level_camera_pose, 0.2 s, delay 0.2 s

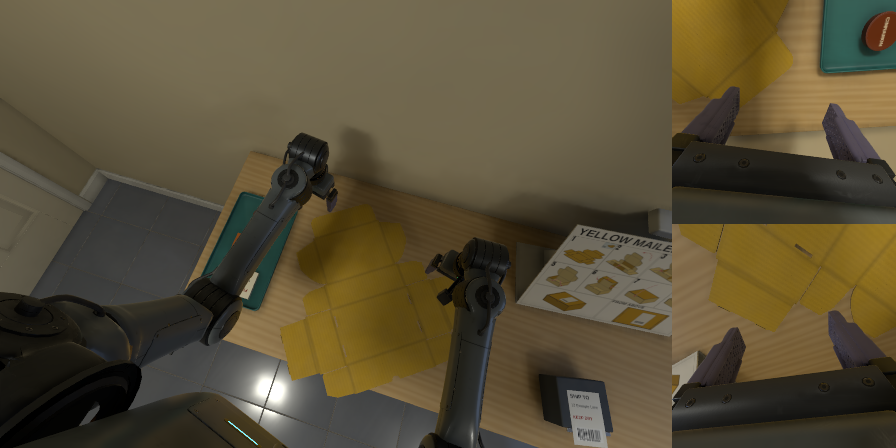R 286 800 151, 0 100 0, -84 0 54, 94. L -56 772 370, 0 100 0, -84 0 54, 94. Base. Head 33 69. Camera 1783, 0 94 35, 100 0 0
R572700288500600500416500554094 L486693342500600500416500554094 B500500500 E500500

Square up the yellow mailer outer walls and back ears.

L486693343500600500416500554094 B537449595
